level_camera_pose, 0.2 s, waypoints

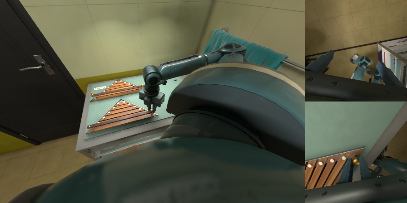R -4 428 328, 0 100 0, 88 0 -48, 17. L -486 265 -246, -1 100 0, 13 0 99, 110. Base. Head -51 48. Camera 502, 0 75 67, 100 0 0
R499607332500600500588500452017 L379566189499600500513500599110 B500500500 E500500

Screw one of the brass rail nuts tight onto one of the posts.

R499607332500600500557500418000 L378566189
